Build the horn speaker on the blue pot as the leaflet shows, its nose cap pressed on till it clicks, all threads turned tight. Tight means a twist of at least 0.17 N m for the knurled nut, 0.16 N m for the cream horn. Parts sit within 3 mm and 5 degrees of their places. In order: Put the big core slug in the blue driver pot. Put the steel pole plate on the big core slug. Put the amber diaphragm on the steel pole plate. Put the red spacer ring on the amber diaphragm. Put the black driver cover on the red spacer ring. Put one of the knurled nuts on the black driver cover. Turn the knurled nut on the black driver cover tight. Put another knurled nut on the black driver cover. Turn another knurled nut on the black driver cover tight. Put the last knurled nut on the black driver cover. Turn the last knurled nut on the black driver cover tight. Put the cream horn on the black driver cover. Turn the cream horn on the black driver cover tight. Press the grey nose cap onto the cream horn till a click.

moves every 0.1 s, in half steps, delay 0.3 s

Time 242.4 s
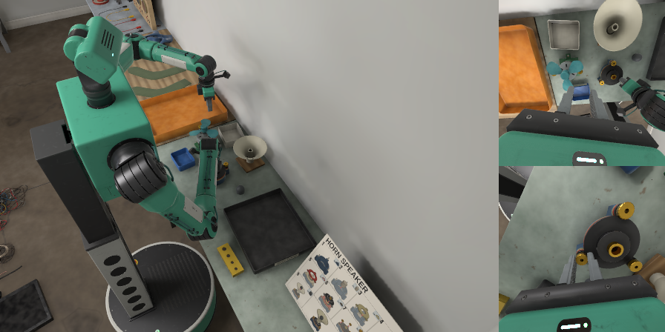C548 R464829527500600499529501596023e460784435 L459767583500600500523500403032e375713621

R498498500502548498500
R500498498500520500500
R500498498500504500500
hold
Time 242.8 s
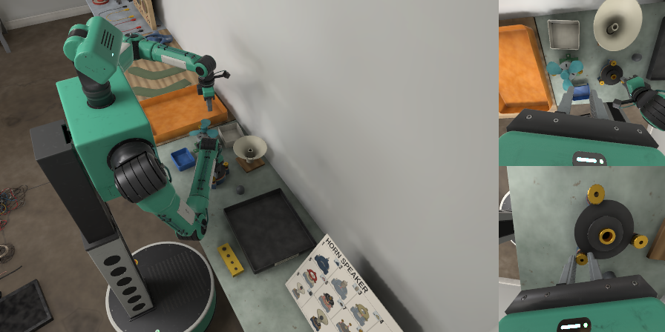C548 R463829527500600500569500572023e451786436 L459767583500600500523500403032e375713621

R500498498500504500500
R500498498500526500500
R500498498500550500500
R500498498502562500500
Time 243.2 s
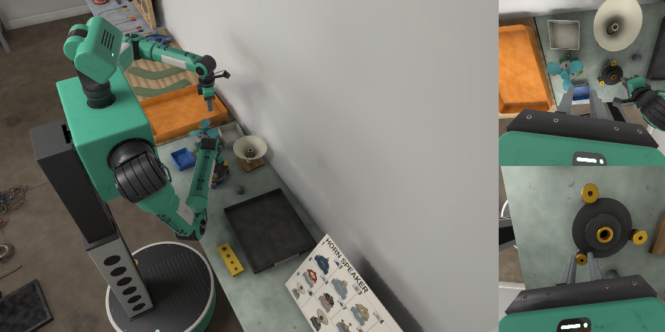C548 R463829527500600499571501570022e450786436 L459767583500600500523500403032e375713621

R500498498500560498500
R500498498500540498500
hold
hold
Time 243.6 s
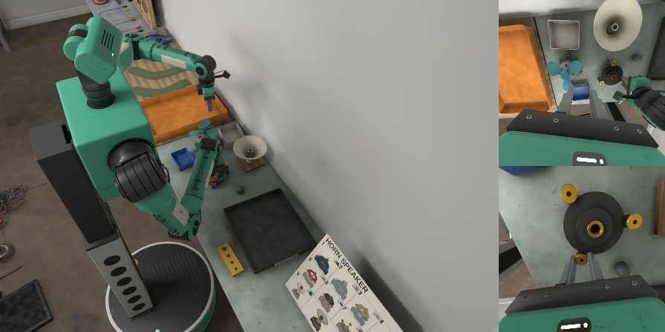C548 R463829527500600500594500535023e441787438 L459767583500600500523500403032e375713621

R500498498500500500510
R500498498500500500509
hold
hold
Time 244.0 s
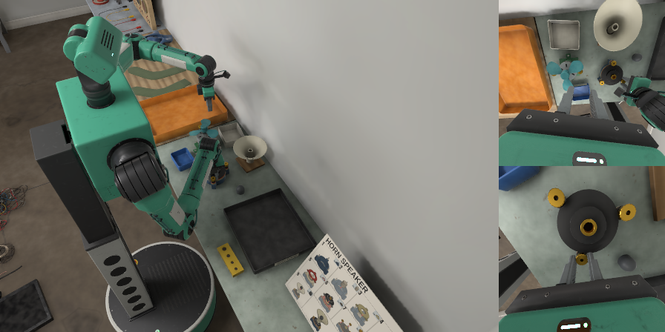C548 R463829527500600500594500533032e440787438 L459767583500600500523500403032e375713621

R499498496500494500500e512500498
R498498498500464500500e535498493
R500498498502430500500
R500498498502410500500
R500498498500406500500e572488492
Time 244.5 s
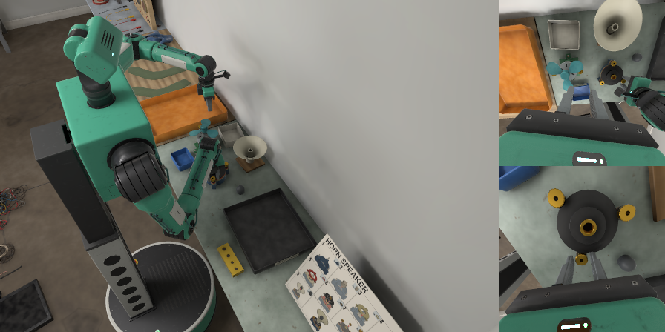C548 R463829527500600499591500542031e443787438 L459767583500600500523500403032e375713621

R498498498500408500500
R498498498500408500500
R498498498500408500500
R498498498500414500500e563478500
